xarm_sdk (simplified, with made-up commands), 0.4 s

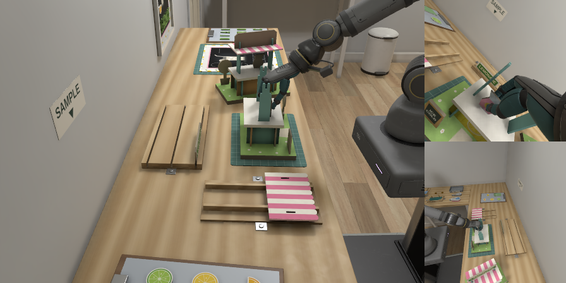R 453 16 931, 14 6 -99, 99 2 14, 0, tips 13 33 104, 18 46 105, 3 44 105. Base. Camera 609 879 1385, 0 -84 -55, -100 1 -1
arm.set_servo_cartesian([453.1, 16.2, 930.8, 172.0, -3.1, 91.6])
arm.set_gripper_position(0)
arm.move_thumb(12.9, 32.9, 104.2)
arm.move_index(17.6, 45.8, 105.3)
arm.move_middle(3.4, 44.5, 105.2)
base.move(0.0, 0.0, 0.0)

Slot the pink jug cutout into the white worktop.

arm.set_servo_cartesian([453.4, 16.6, 930.1, 172.0, -3.1, 91.6])
arm.set_gripper_position(67)
arm.move_thumb(13.0, 30.0, 104.3)
arm.move_index(17.6, 49.5, 105.5)
arm.move_middle(3.4, 48.2, 105.5)
base.move(0.1, 0.1, 0.0)
